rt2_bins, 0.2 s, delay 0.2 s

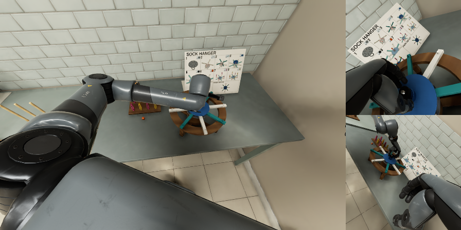R 421 -419 1152, 1 0 -100, 62 79 0, 38, tips 17 20 124, 26 74 124, 6 74 124, -13 40 67. L 574 33 963, -1 -1 -100, -100 -3 1, 37, tips 17 -20 124, 26 -73 124, 6 -73 124, -13 -40 67. Base. Camera 118 25 1445, 55 20 -81, 35 -94 0

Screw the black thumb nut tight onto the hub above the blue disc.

0 128 128 128 128 128 128 154 128 128 128 128 128 128 128 128 128 128 128 128 129 129 128 129 129 157 194 128 129 128 129 128 128 128 128 128 128 128 128 128 128 128
